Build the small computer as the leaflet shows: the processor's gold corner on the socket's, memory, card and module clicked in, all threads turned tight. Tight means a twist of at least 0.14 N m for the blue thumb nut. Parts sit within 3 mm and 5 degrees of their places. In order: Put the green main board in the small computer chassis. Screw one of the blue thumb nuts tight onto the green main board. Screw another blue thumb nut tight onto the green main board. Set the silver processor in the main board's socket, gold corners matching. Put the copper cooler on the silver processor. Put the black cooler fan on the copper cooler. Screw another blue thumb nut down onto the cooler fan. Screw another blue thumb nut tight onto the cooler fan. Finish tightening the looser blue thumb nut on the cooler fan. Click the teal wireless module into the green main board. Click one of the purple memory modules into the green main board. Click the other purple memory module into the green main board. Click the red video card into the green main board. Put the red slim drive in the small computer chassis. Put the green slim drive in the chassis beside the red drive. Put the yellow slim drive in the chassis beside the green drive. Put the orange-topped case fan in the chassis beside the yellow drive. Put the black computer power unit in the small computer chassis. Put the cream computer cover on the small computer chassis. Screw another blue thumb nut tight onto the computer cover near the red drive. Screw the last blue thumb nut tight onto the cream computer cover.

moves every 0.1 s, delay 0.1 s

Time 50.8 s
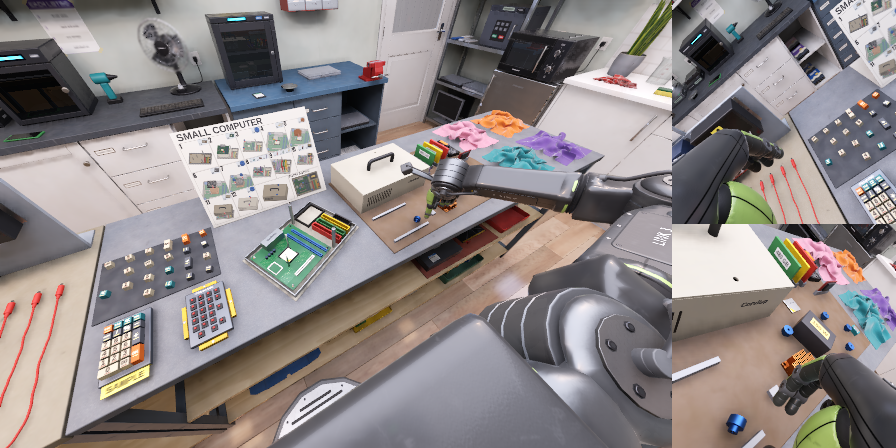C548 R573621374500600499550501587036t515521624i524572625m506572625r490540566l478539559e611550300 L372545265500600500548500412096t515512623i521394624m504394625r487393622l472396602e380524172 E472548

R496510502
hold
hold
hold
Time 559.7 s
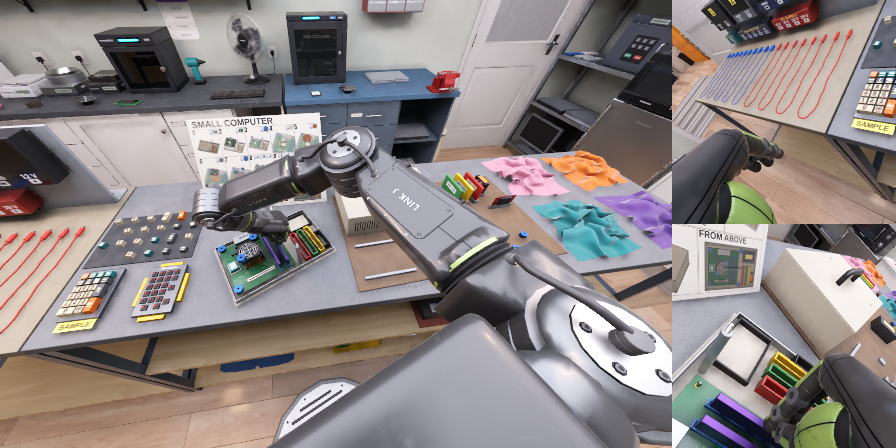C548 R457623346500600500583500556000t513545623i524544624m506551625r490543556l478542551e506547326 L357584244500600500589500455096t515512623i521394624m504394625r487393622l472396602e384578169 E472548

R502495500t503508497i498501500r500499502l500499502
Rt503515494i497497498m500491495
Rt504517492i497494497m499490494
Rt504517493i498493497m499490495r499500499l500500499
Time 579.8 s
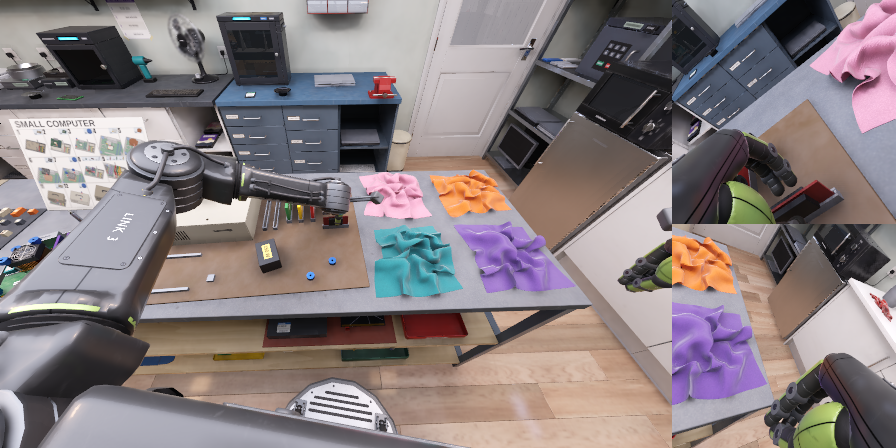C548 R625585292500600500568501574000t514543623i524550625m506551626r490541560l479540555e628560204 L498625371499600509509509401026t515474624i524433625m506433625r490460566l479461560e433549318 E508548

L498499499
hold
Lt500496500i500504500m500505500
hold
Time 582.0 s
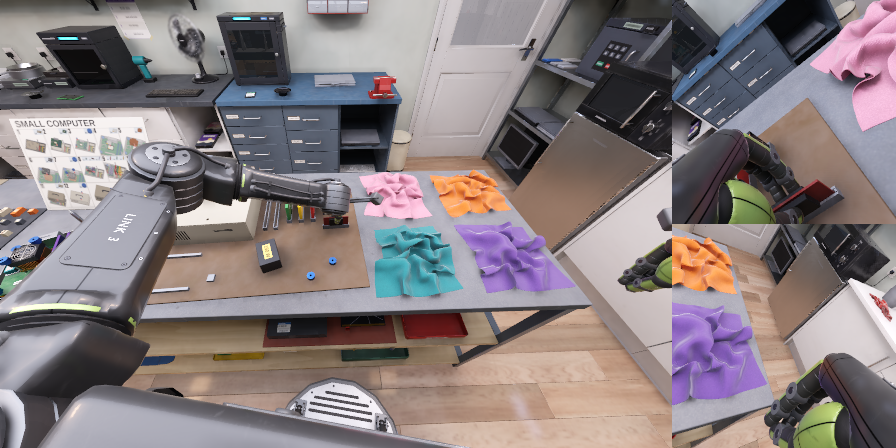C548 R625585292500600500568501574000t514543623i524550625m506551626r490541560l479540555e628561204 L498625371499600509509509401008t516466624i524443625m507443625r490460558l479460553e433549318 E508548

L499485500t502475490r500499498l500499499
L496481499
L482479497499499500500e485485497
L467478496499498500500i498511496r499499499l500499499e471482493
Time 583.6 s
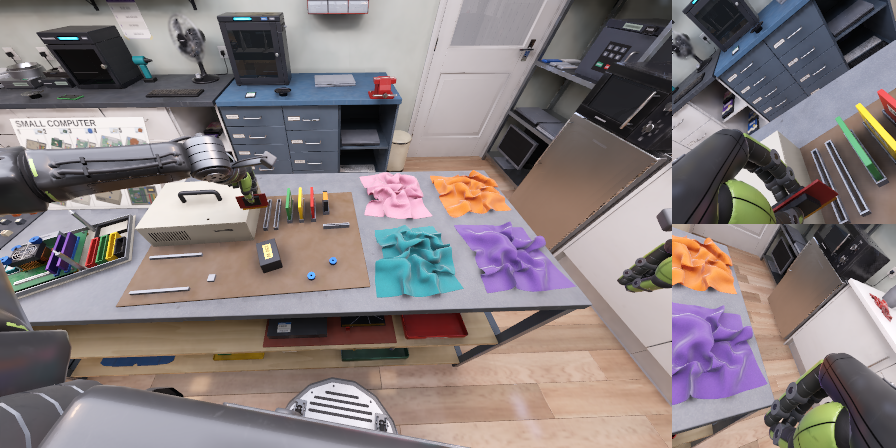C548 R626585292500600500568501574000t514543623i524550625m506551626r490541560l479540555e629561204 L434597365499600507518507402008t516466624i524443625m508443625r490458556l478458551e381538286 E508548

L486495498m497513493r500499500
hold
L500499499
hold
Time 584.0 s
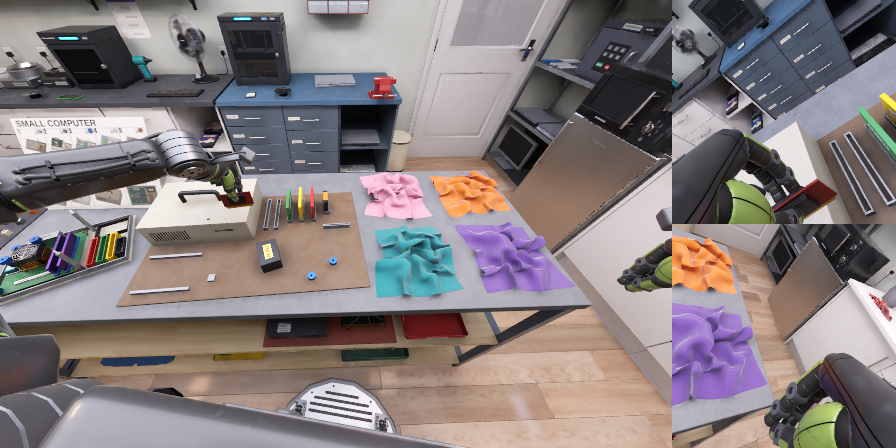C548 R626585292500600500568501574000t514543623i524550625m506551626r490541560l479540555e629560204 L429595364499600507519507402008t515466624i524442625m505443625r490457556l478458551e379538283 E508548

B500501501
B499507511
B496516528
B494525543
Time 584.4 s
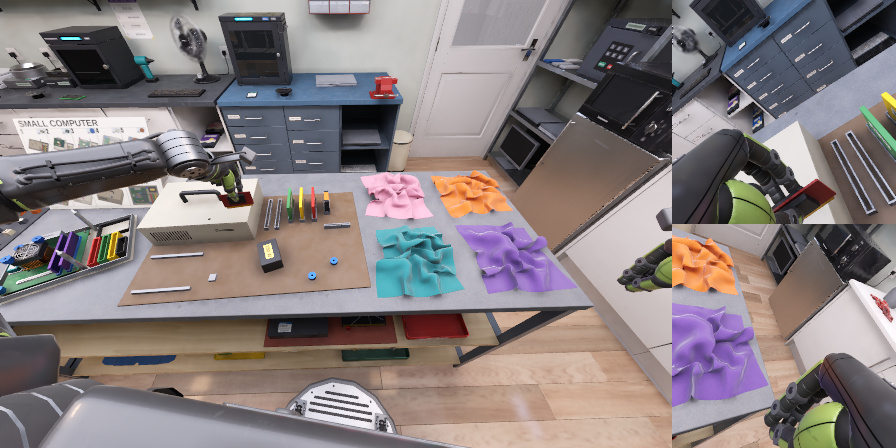C548 R625586292499600500568501574000t514543623i524550625m506551626r490541560l479540555e626561206 L429595364498600507519507402008t515466624i524442625m504443625r490457556l478458551e375538281 E508548

B494529548
B495526543
B496516528
hold
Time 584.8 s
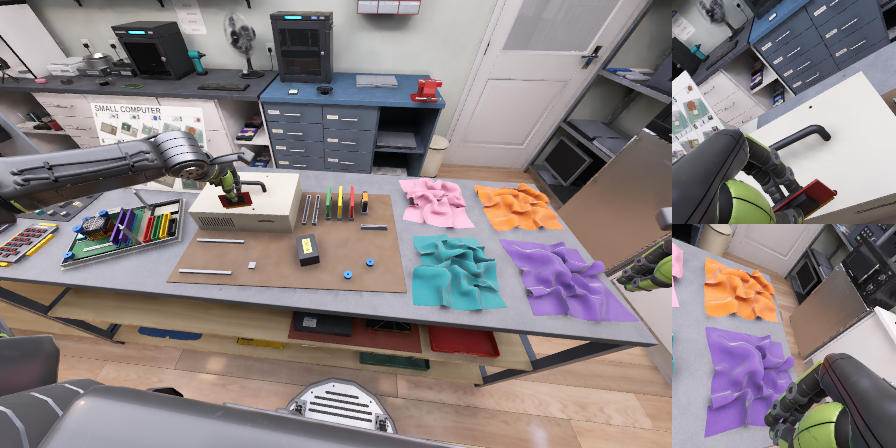C548 R626584292501600500568500574000t514543623i524550625m506551626r490541560l479540555e631560204 L430596364499600507519507402008t515466624i524442625m504443625r490457556l478458551e381538282 E508548

hold
hold
hold
hold
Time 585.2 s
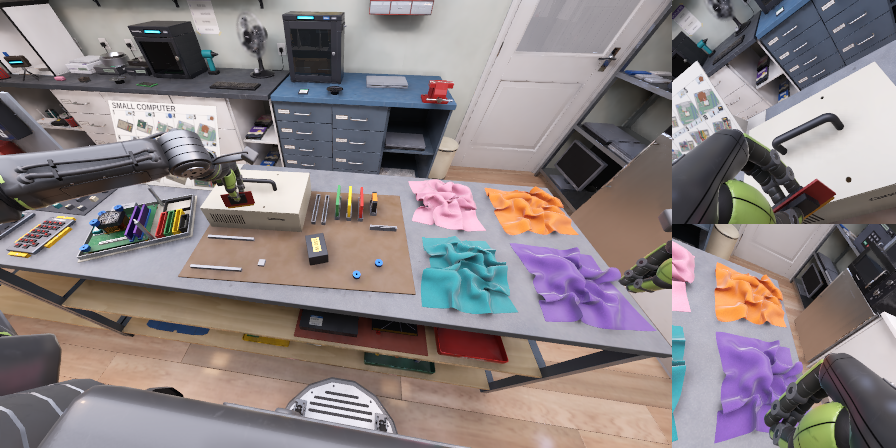C548 R626586292499600500568501573000t514543623i524550625m506551626r490541560l479540555e628561204 L430595364498600507518507402008t515466624i524442625m504443625r490457556l478458551e378538284 E508548

hold
hold
hold
hold
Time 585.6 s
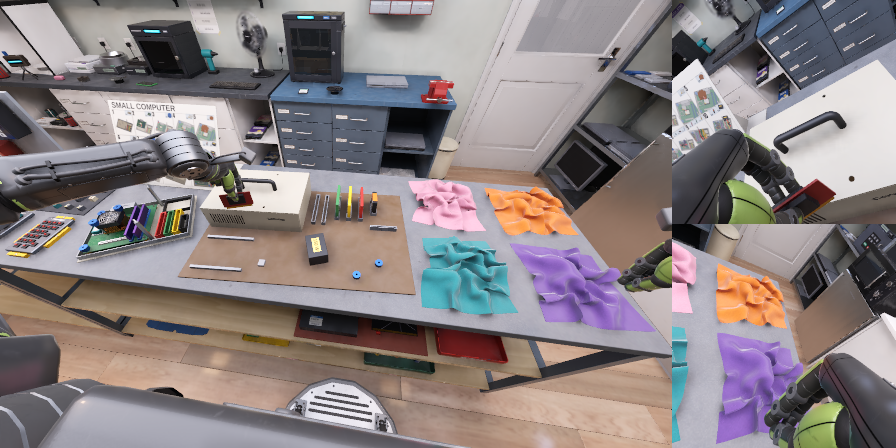C548 R626585292500600500568500574000t514543623i524550625m506551626r490541560l479540555e630561204 L430596364499600507519507402008t515466624i524442625m504443625r490457556l478458551e380538283 E508548

hold
E506500
E526500
Lt501476490m501512494 E553500
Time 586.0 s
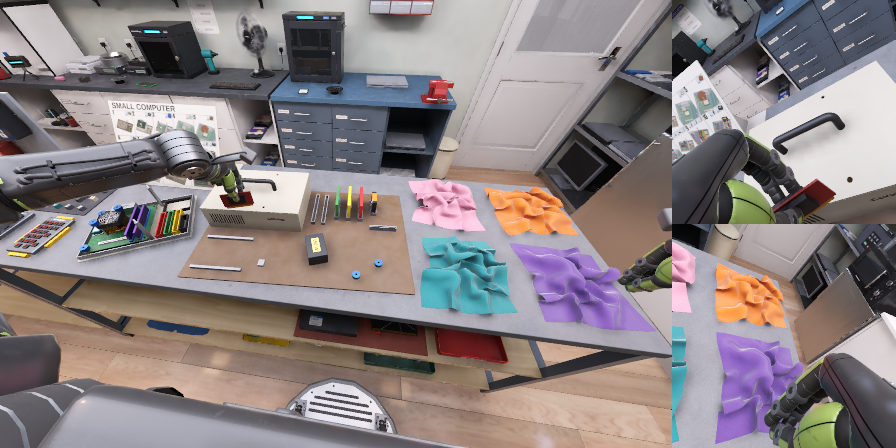C548 R627586290500600500569501573000t514543623i524550625m506551626r490541560l479540555e628560202 L431596365499600507517507402008t515466624i524442625m504443625r490457556l478458551e380538285 E509548

E573500
E571500
E549500
hold
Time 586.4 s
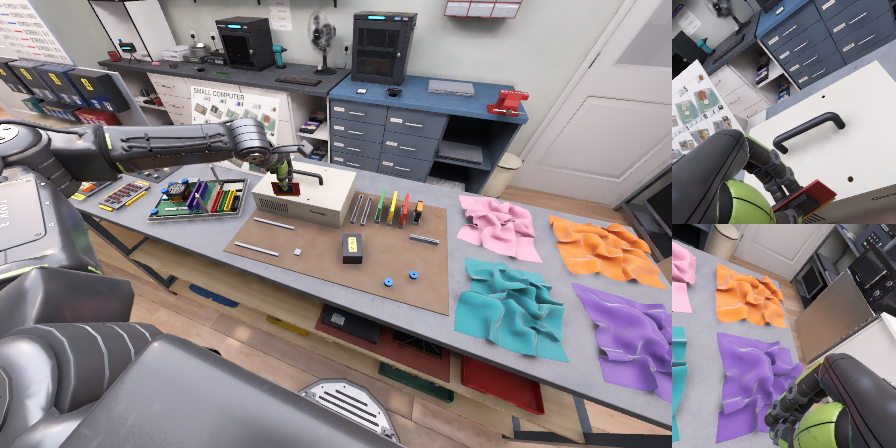C548 R639585252500600500586501551000t514543623i524550625m506551626r490541560l479540555e616560167 L472596378501600507489507401008t515466624i524443625m506443625r490457556l478458551e401538316 E525548

hold
hold
hold
hold
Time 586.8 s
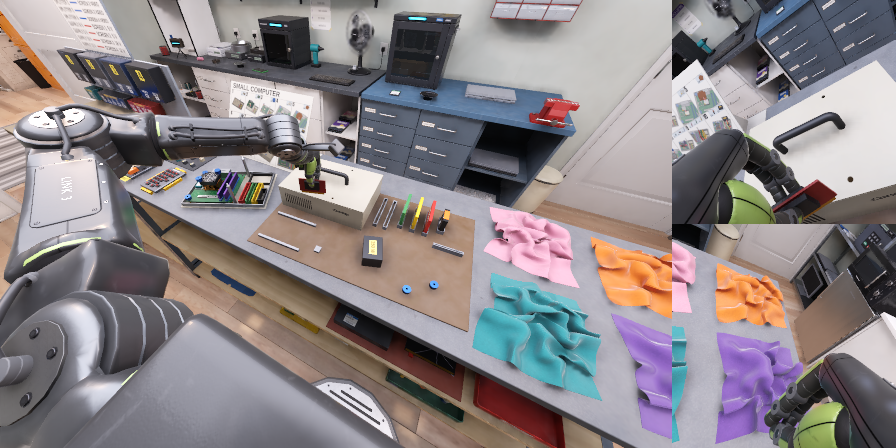C548 R640585244499600500589501546000t514543623i524550625m506551626r490541560l479540555e613560160 L481596380501600507484507402008t515466624i524443625m506443625r490457556l478458551e406538321 E528548

hold
L483495503
L467491507500499500500
L456488510500498500500
L452488511500498500500
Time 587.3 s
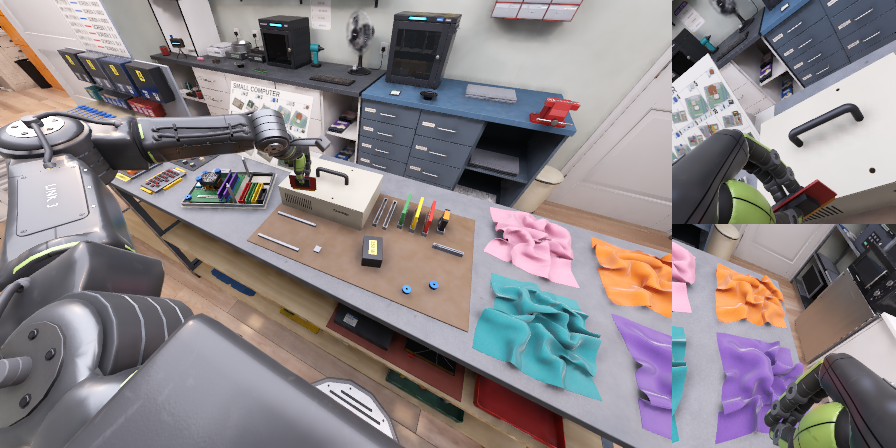C548 R640585244499600500589501546000t514543623i524550625m506551626r490541560l479540555e613561160 L469593382501600507485507401008t515466624i524443625m506443625r490457556l478458551e398540315 E528548

L449490512500498500500
L450492513
L450494513500498500500
L449497512
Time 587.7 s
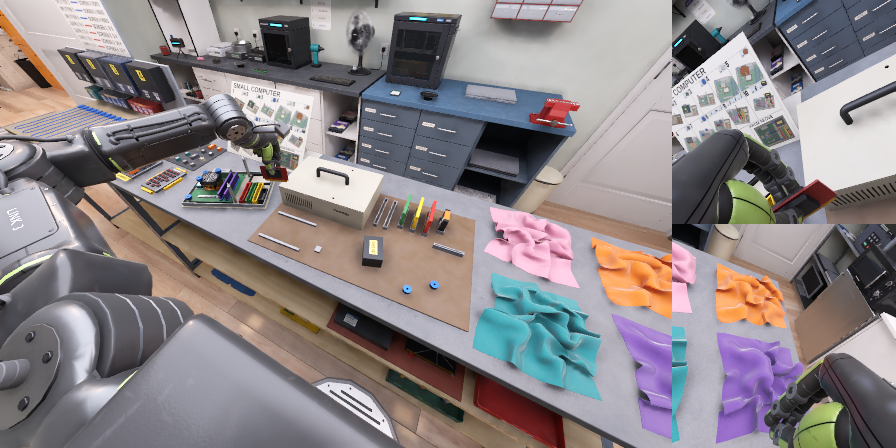C548 R640585244500600500589501546000t514543623i524550625m506551626r490541560l479540555e613560160 L446589388501600506488507401008t515466624i524443625m506443625r490457556l478458551e389545306 E528548

L450498512500498500500
L449499512500498500500
L449499512500498500500
L450500512500498500500
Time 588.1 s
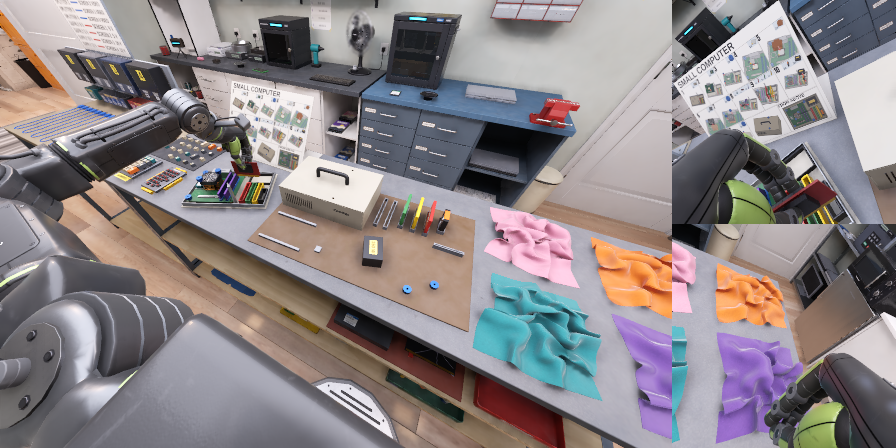C548 R640585244500600500589500546000t514543623i524550625m506551626r490541560l479540555e613560160 L424589394501600506491506401008t515466624i524443625m506443625r490457556l478458551e385548299 E528548

L451504512500498500500
L451509512500498500500
L454516512
L457522511500499501500
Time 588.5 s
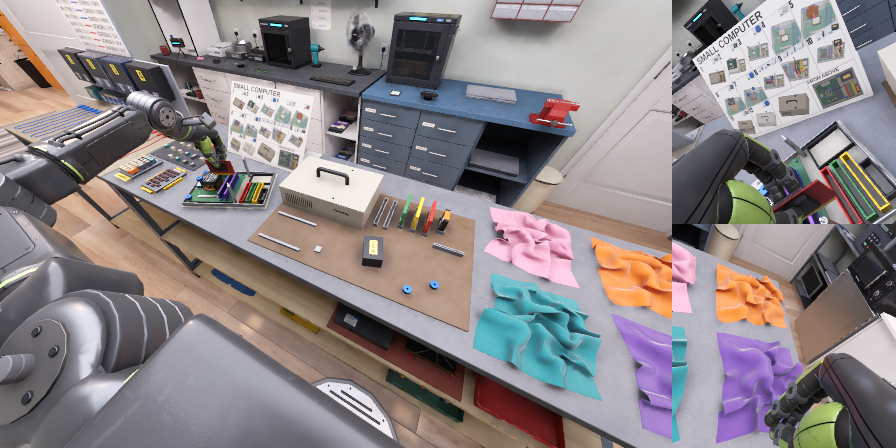C548 R640585244500600500589500546000t514543623i524550625m506551626r490541560l479540555e613561160 L402594399501600505493506400008t515466624i524443625m506443625r490457556l478458551e384549298 E528548

L460528510500498501500
L462532509
L464533508500499500500
Re500500499 L468532507500499500500e514499519
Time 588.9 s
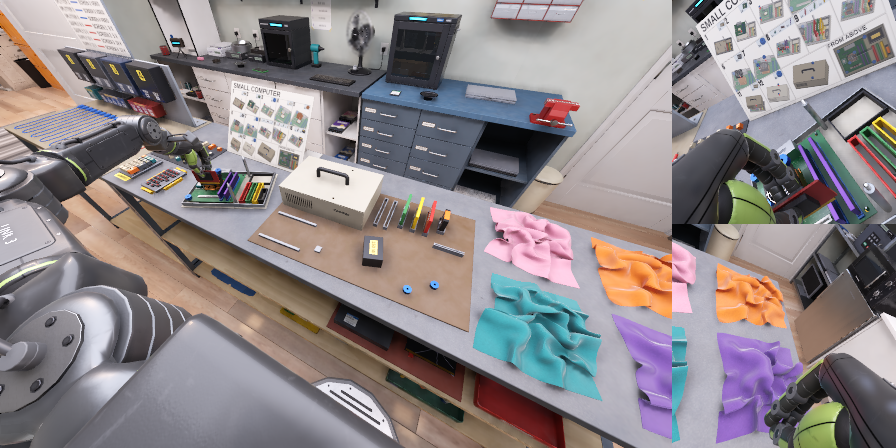C548 R640585244500600500589500546000t514543623i524550625m506551626r490541560l479540555e613560160 L384608403501600505495505400008t515466624i524443625m506443625r490457556l478458551e388549303 E528548

L481527505501499501500e511501516
L493520502e506503509
L499512499e503502503
Lt502476491m499513493
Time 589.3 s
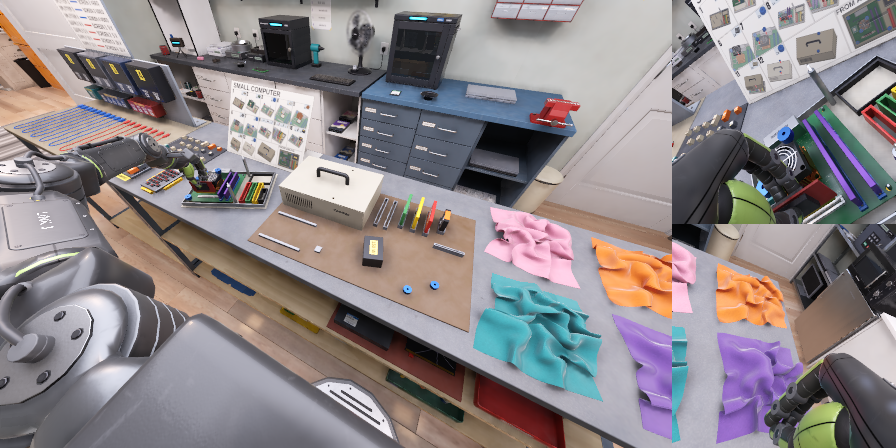C548 R640585244500600500589500546000t514543623i524550625m506551626r490541560l479540555e613561160 L379618405500600505496505400008t515466624i524443625m506443625r490457556l478458551e391550308 E528548

hold
hold
L501499499
hold
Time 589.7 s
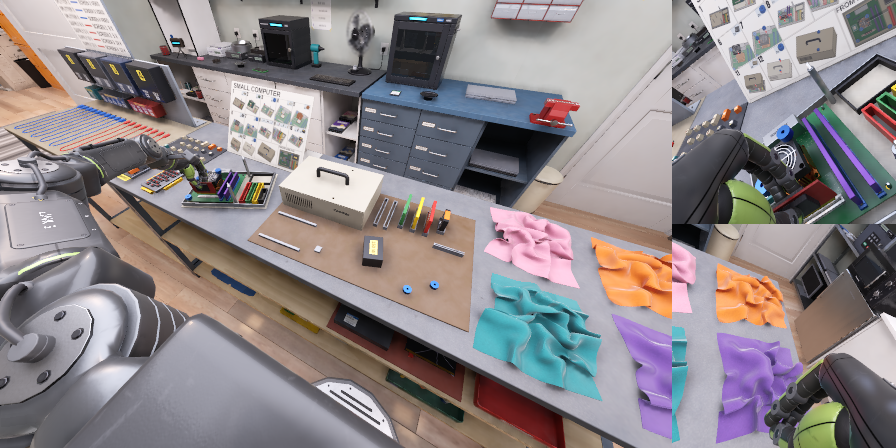C548 R640585244500600500589500546000t514543623i524550625m506551626r490541560l479540555e613561160 L379618405500600506496505400008t515466624i524443625m506443625r490457556l478458551e391550308 E528548

L501500500
L502503501499499499500
L502504501499498499500
hold
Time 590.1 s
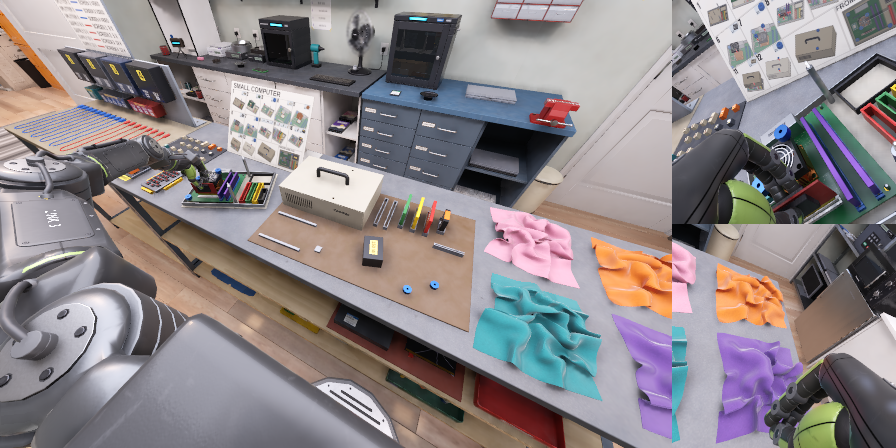C548 R640585244500600500589500546000t514543623i524550625m506551626r490541560l479540555e613561160 L379620405501600504497504400008t515466624i524443625m506443625r490457556l478458551e393550309 E528548

hold
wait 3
L501497498
hold
hold
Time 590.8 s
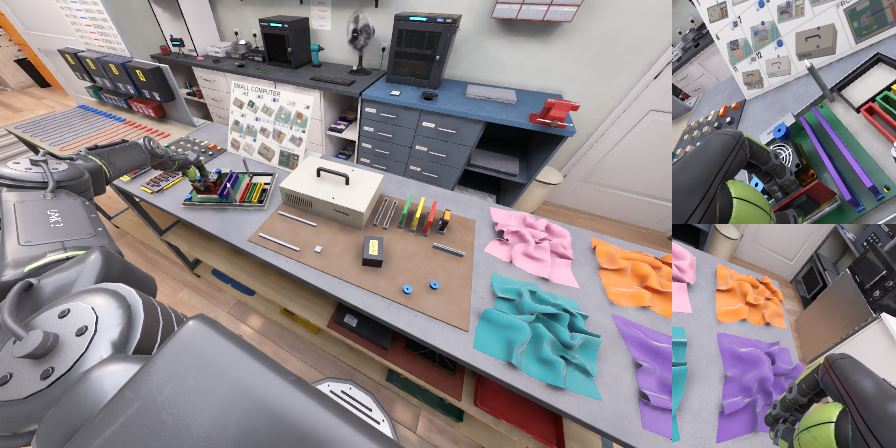C548 R640585244500600500589500546000t514543623i524550625m506551626r490541560l479540555e613561160 L380620405501600505498505400008t515466624i524443625m506443625r490457556l478458551e392550309 E528548

hold
L500499499
L499499500
hold
hold
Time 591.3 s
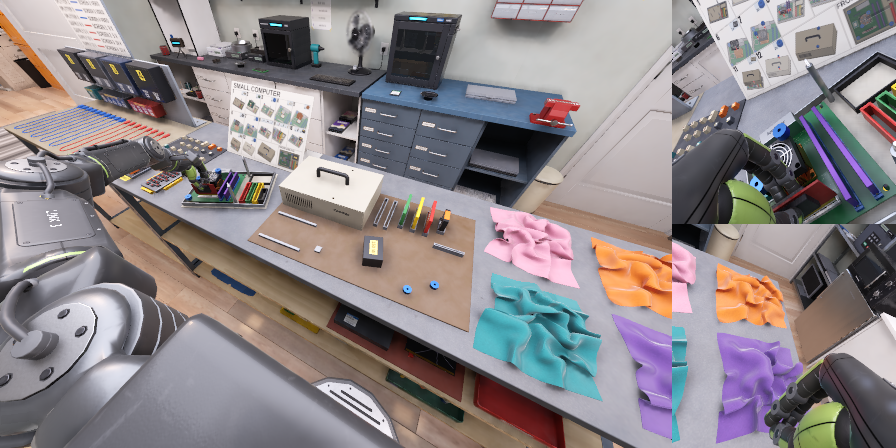C548 R640585244500600500589500546000t514543623i524550625m506551626r490541560l479540555e613561160 L379620405501600505498505400008t515466624i524443625m506443625r490457556l478458551e393550309 E528548

hold
L501501499
L501504499
L500505499
L500504499
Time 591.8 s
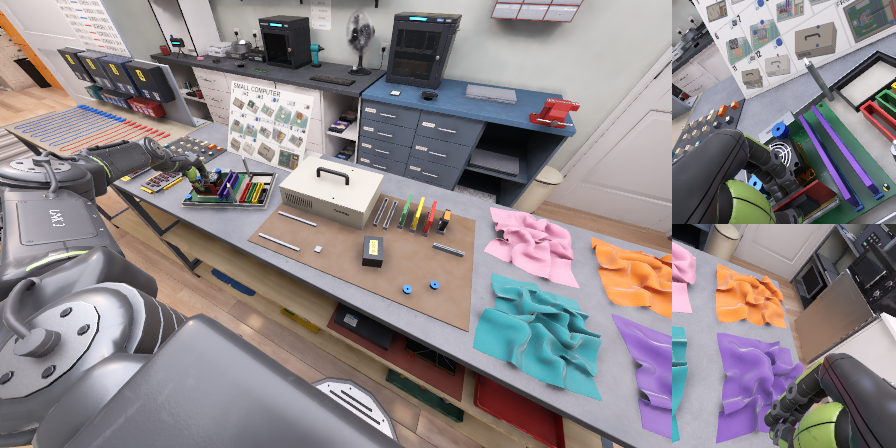C548 R640585244500600500589500546000t514543623i524550625m506551626r490541560l479540555e613561160 L379621405501600504498504400008t515466624i524443625m506443625r490457556l478458551e393551310 E528548

hold
hold
hold
L500502500499500501500
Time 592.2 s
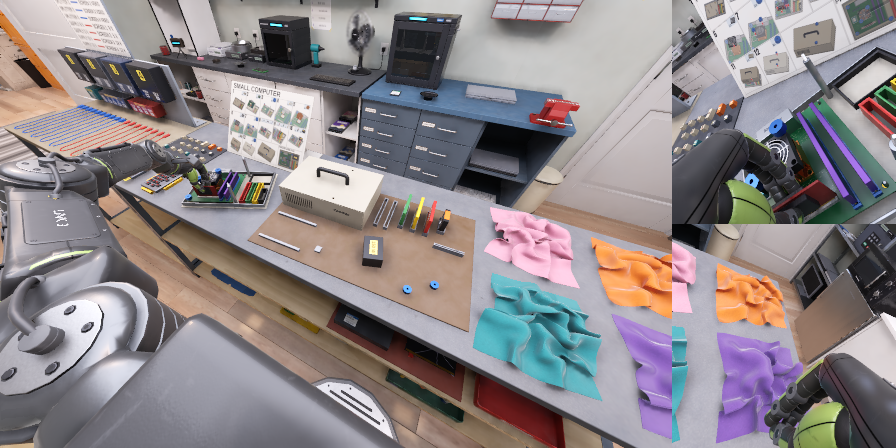C548 R640585244500600500589500546000t514543623i524550625m506551626r490541560l479540555e613561160 L379622405501600505498505400008t515466624i524443625m506443625r490457556l478458551e393551310 E528548

L500504500
L501505499
L500507499
hold
